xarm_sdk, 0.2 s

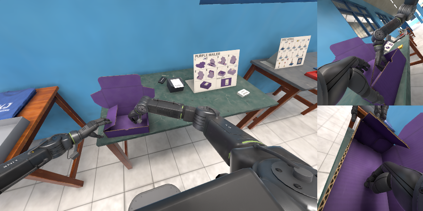R 537 17 793, -6 -9 -99, 55 83 -11, 0, tips 11 40 103, 18 37 103, 4 41 104, -10 42 102, -24 44 92. L 482 173 869, 26 -54 -80, -51 63 -59, 77, tips 12 5 104, 17 -86 105, 3 -84 105, -11 -84 102, -24 -83 88. Base. Camera 126 -21 1375, 65 -19 -74, -27 -96 0
right.set_servo_cartesian([537.4, 16.7, 793.0, -173.9, 0.2, 146.7])
right.set_gripper_position(0)
right.move_thumb(10.5, 39.7, 102.6)
right.move_index(17.5, 36.8, 103.4)
right.move_middle(3.9, 40.8, 103.8)
right.move_ring(-10.4, 42.1, 102.1)
right.move_little(-23.5, 43.6, 91.8)
left.set_servo_cartesian([481.8, 173.2, 869.3, -143.9, -6.3, -145.7])
left.set_gripper_position(815)
left.move_thumb(12.1, 4.9, 104.4)
left.move_index(17.4, -86.2, 104.6)
left.move_middle(3.3, -83.7, 105.3)
left.move_ring(-10.7, -83.6, 102.2)
left.move_little(-23.8, -83.5, 88.2)
base.move(0.0, 0.0, 0.0)

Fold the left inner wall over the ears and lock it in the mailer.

right.set_servo_cartesian([536.6, 16.3, 784.4, -173.8, -0.1, 146.7])
right.move_thumb(17.4, 69.2, 83.7)
right.move_index(15.9, 22.7, 95.2)
right.move_middle(4.3, 32.4, 99.5)
right.move_ring(-10.5, 42.2, 102.2)
right.move_little(-23.5, 43.7, 91.8)
left.set_servo_cartesian([486.5, 163.8, 851.3, -153.6, -1.8, -152.6])
left.set_gripper_position(803)
left.move_thumb(12.2, 4.4, 104.4)
left.move_index(18.1, -85.5, 105.0)
left.move_middle(3.3, -82.7, 105.3)
left.move_ring(-10.6, -83.7, 102.2)
left.move_little(-22.7, -83.1, 88.4)
base.move(0.2, -0.2, 0.0)
